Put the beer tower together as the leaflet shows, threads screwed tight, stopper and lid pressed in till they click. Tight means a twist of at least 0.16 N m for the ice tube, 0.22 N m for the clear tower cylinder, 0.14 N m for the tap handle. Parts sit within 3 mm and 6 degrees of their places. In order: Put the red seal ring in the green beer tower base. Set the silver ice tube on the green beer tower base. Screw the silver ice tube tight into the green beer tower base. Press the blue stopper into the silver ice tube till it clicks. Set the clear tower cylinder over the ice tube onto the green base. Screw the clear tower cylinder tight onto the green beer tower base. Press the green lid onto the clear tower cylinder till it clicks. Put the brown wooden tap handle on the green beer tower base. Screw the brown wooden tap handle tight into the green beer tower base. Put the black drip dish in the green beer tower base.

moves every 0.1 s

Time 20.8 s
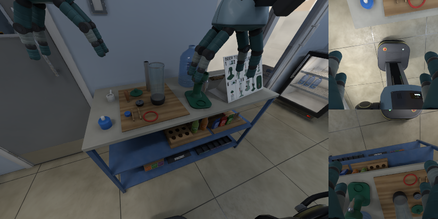C539 R535525314500600500401500483111t519434631i519566631m481566631r481434631e587499266 L448516321500600500599500517112t519566631i519434631m481434631r481566631e428498257 E490540

R500500499 L500500499
R500498499 L500498499
R500494499e499495501 L500494498e500495501
R500488498e499488501 L500488498e500489501
R499482498e500481501 L500482498e499481500
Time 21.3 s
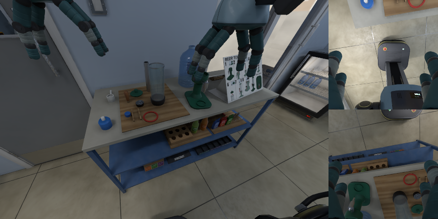C539 R535525314500600500401500483111t519434631i519566631m481566631r481434631e587498266 L448515321500600500599500517112t519566631i519434631m481434631r481566631e428498257 E490540

R499476498e499476501 L500476499e501477501
R500470499e498473501 L499470499e503475503
R500466499e496472500 L499467499e509472502
R500468499e497472500 L500469499e507473501
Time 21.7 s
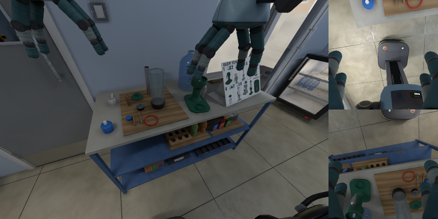C539 R535524313500600500401500483111t519434631i519566631m481566631r481434631e587498266 L448515321500600500599500517112t519566631i519434631m481434631r481566631e429498257 E490540

R500471499e498473501 L500471499e504473500
R500473499e500473501 L500472498e501474501
R500473499e500473501 L500473498e501473501
R499474499e500474501 L500474498e499474501
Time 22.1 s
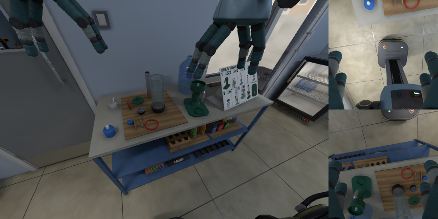C539 R535524314500600500401500483111t519434631i519566631m481566631r481434631e587497266 L448514321500600500599500517112t519566631i519434631m481434631r481566631e430497257 E490540

R500473498e500474501 L500474499e500474501
R500473498e499473501 L499473499e501474501
R500473498e500473501 L499473499e499474502
R500474499e500473501 L500473498e498474502
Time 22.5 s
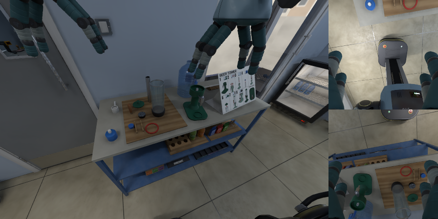C539 R535524313500600500401500483111t519434631i519566631m481566631r481434631e587497266 L448514321500600500599500517112t519566631i519434631m481434631r481566631e430497257 E490540

R499472499e499473501 L500472498e501473501
R499472499e499473501 L500472498e502473501
R500473499e499473501 L500473499e501474501
R500473498e500473501 L500473499e499474502
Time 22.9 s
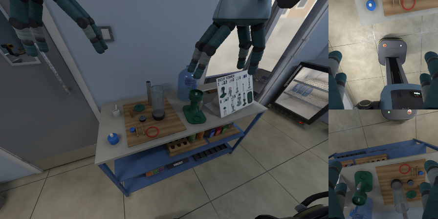C539 R534524313500600500401500483111t519434631i519566631m481566631r481434631e587498266 L448514321500600500599500517112t519566631i519434631m481434631r481566631e430498257 E490540

R500473498e500473501 L499473499e498474502
R500472498e499472501 L499472498e499473501
R500473499e499473501 L500473498e498474501
R500476499e500474501 L500476498e496475501
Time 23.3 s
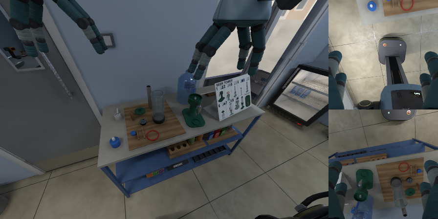C539 R535524313500600500401500483111t519434631i519566631m481566631r481434631e587498266 L448514321500600500599500517112t519566631i519434631m481434631r481566631e429498257 E490540

R499481499e502477501 L500481498e494477500
R499487499e501484501 L499488499e496484500
hold
R500497498
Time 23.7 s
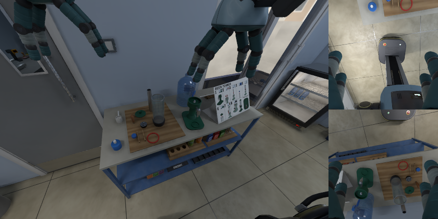C539 R534526314500600500401500483111t519434631i519566631m481566631r481434631e587499266 L448516321500600500599500517112t519566631i519434631m481434631r481566631e427498257 E490540

hold
hold
B501499499
L500499498 B506495495
B513488489
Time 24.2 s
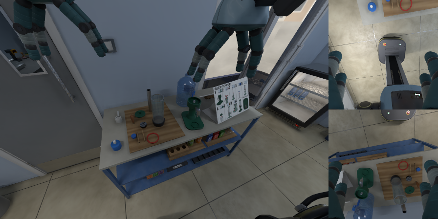C539 R535525313500600500401500483111t519434631i519566631m481566631r481434631e588499267 L448516321500600500599500517112t519566631i519434631m481434631r481566631e428498258 E490540

B521480482
B528473476
B534466470
R504501502 B539461465
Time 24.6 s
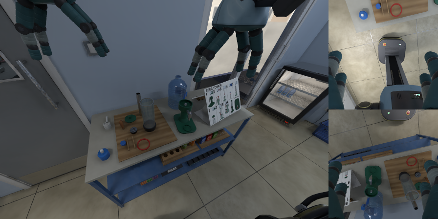C539 R535525314500600500401500483111t519434631i519566631m481566631r481434631e588499267 L448516321500600500599500517112t519566631i519434631m481434631r481566631e429499258 E490540

B544456461
B547453458
B548451457
B549451456
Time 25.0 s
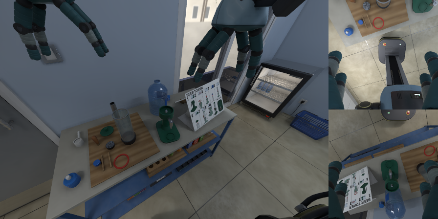C539 R535525314500600500401500483111t519434631i519566631m481566631r481434631e588499266 L448516321500600500599500517112t519566631i519434631m481434631r481566631e428498257 E490540

B549451456
B548452457
B545455460
B541460464
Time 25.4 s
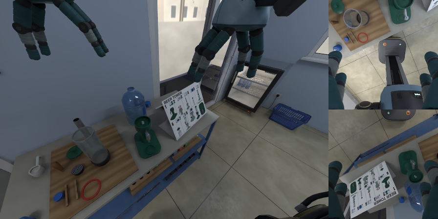C539 R535526313500600500401500483111t519434631i519566631m481566631r481434631e587499265 L448516320500600500599500517112t519566631i519434631m481434631r481566631e427498256 E490540

B535465469
B530471474
B523477480
B516485486
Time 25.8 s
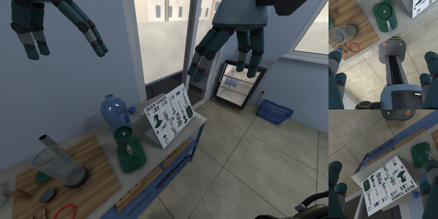C539 R534526313500600500401500483111t519434631i519566631m481566631r481434631e587498264 L447516320500600500599500517112t519566631i519434631m481434631r481566631e426498255 E490540

B508493493
hold
hold
hold
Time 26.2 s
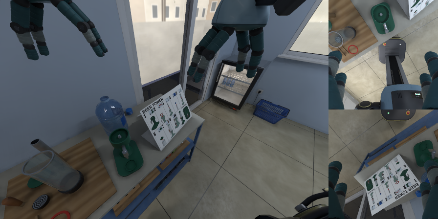C539 R534525313500600500401500483111t519434631i519566631m481566631r481434631e587498265 L447516320500600500599500517112t519566631i519434631m481434631r481566631e427498256 E490540

hold
hold
hold
hold
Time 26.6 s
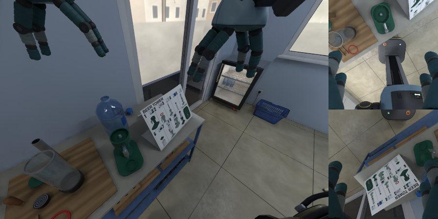C539 R535526314500600500401500483111t519434631i519566631m481566631r481434631e587499266 L448516321500600500599500517112t519566631i519434631m481434631r481566631e428498257 E490540

hold
hold
E511500
E536502
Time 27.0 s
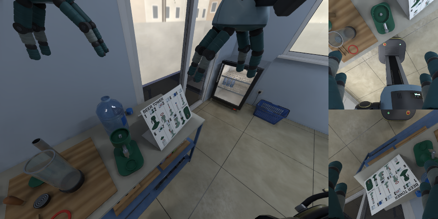C539 R535525313500600500401500483111t519434631i519566631m481566631r481434631e588499266 L448516321500600500599500517112t519566631i519434631m481434631r481566631e428498257 E490540

E571503
L500500499 E604505
E627505
E635506
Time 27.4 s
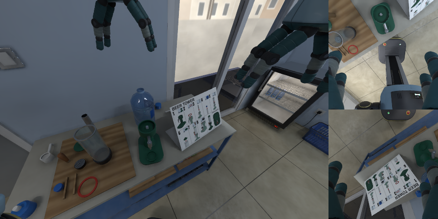C540 R563525296500600500402500520111t519434631i519566631m481566631r481434631e595498232 L484516334500600500598500480112t519566631i519434631m481434631r481566631e443498281 E511541

E628505
E605504
E570503
hold
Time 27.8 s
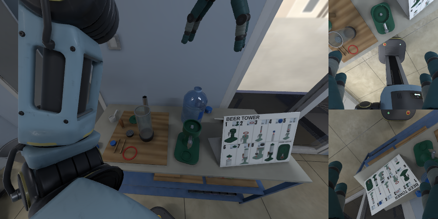C541 R587525260500600500422500563111t519434631i519566631m481566631r481434631e586498189 L535515330500600500578500438112t519566631i519434631m481434631r481566631e473498302 E538542

hold
hold
hold
hold
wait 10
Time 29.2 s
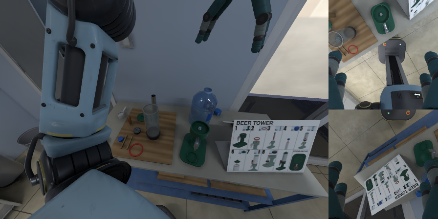C541 R588525255500600500425500567111t519434631i519566631m481566631r481434631e584498184 L540515328500600500575500433112t519566631i519434631m481434631r481566631e477498304 E541542

L494515499e486502510
L489531499e471503517
L480549498500501500500e454507526
L472560498t500494500i500506500m500506500r500494500e448514530
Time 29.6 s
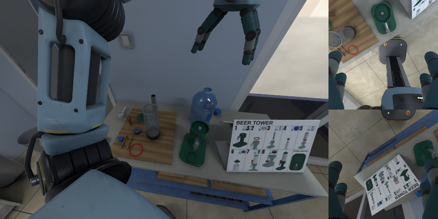C541 R588525255500600500425500567111t519434631i519566631m481566631r481434631e583498184 L538521328500600500575500434112t519566631i519434631m481434631r481566631e469498309 E541542

L467567497t500488500i500512500m500512500r500488500e447524535
L465570497499502500500t500488500i500512500m500512500r500488500e450531535
L465570496499502500500t500489500i500511500m500511500r500489500e455537534
L465570496500502500500t500489500i500511500m500511500r500489500
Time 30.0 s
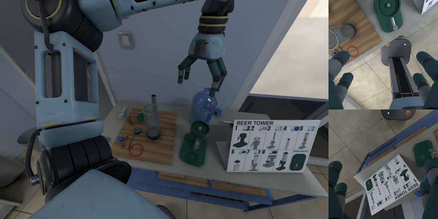C541 R588525255500600500425500567111t519434631i519566631m481566631r481434631e584498184 L526547327500600500574500432091t519553631i519446631m481446631r481554631e452507320 E541542

R500500499 L465569496500502500500t500489496i500511498m500511498r500489498e460543525
L463569497t500489490i500511493m500511493r500489493e462545521
L462568497499502500500t500484484i500512487m500512487r500488487e462546516
L460567497499502500500t500485484i500516483m500516483r500484483e461551512
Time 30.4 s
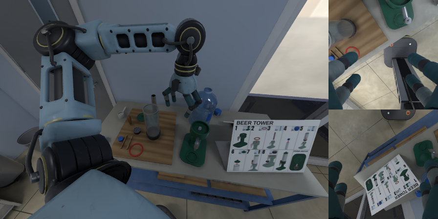C541 R588525255500600500425500567111t519434631i519566631m481566631r481434631e584498184 L514571327500600500572500431062t519538623i519459626m481459626r481541626e438522328 E541542

L459566497t500488488i500514485m500514485r500486485
L457565498500502500500t500492492i500510489m500510489r500490489
L456564498500502501500t500494496i500508493m500508493r500492493e458562493
L454563499500503501500t500498498i500506496m500506496r500494496
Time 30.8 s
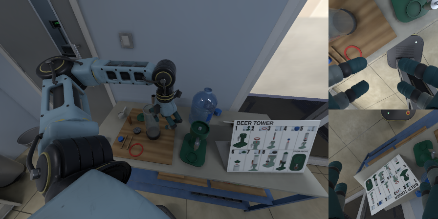C541 R588525255500600500425500567111t519434631i519566631m481566631r481434631e584498184 L500594326501600500570499429034t519524610i519474611m481474611r481526611e423542328 E541542

L452562499t500497499i500503498m500503498r500497498
L450560500501502500500i500503499m500503499r500497499
L448559500501502500500t500498499i500503498m500503498r500497498e456541450
L447557501501502501500t500500501i500501500m500501500r500499500
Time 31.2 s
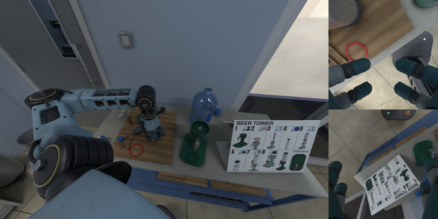C542 R588525255500600500425500567111t519434631i519566631m481566631r481434631e584498184 L486613327501600499569499428028t519522609i519477609m481477609r481523609e408561316 E541542

L447558501501502501500t500500501i500501500r500499500
L451560502501502501500m500500501e475502456
L459564502501502501500e487486478
L468566501e498478501
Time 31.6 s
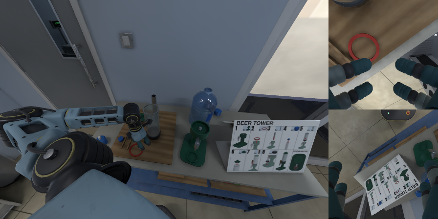C541 R588525255500600500425500567111t519434631i519566631m481566631r481434631e585498185 L469633328501600500567499426026t519522610i519479609m481478609r481521609e398564301 E541542

L480559501e508481518
L490547500e512486525
L497529499e510493519
hold
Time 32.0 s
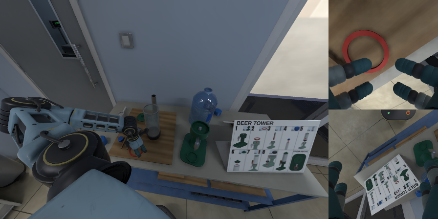C542 R588525255500600500425500567111t519434631i519566631m481566631r481434631e584498184 L462654328500600500567500425026t519521610i519479609m481479609r481521609e401558307 E541542

hold
hold
L500499499500501500500
L500500500
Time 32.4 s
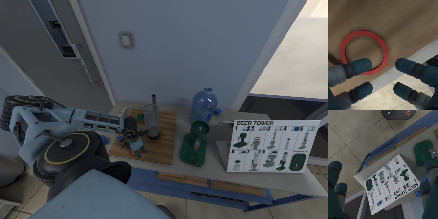C541 R588524255500600500425500567111t519434631i519566631m481566631r481434631e584498185 L462654328500600500567500425026t519521610i519479609m481479609r481521609e401558308 E541542

hold
hold
L500510499t500498499i500502500m500502499r500498500
L501521500t500496498i500504498m500505498r500496498
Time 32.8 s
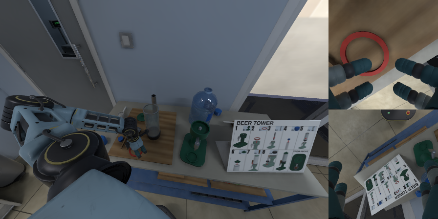C541 R588525255500600500425500567111t519434631i519566631m481566631r481434631e584498184 L462655328500600500566500425026t519521609i519479609m481479609r481521609e402558308 E541542

L502529500t500498499i500501500m500502499r500499500
L502530500t500497498i500504498m500504498r500496498
L501525500t500500501i500500501m500499501r500500501
L500519499t500496501i500504501m500504501r500496501
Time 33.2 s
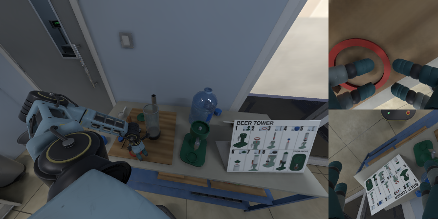C542 R588525255500600500425500567111t519434631i519566631m481566631r481434631e584498184 L463665329500600500566500425019t519518608i519482608m481482608r481518608e407560315 E541542

Li500504501
L500504499t500495501i500504501m500504501r500496501
Lt500495500i500505500m500505500r500495500
Lt500495500i500505500m500505500r500495500
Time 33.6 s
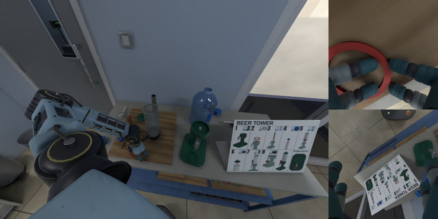C541 R588525255500600500425500567111t519434631i519566631m481566631r481434631e584498184 L463668329500600500566500425012t519514609i519486609m481485609r481515609e409560317 E541542

L500501499500499500500t500495500i500505500m500505500r500495500
Lt500500501i500500501m500505500r500495500
L499500499t500501500i500501500m500501500r500499500
Lt500499499i500503498m500502498r500498498
L499498499t500497498i500504497m500503497r500497497
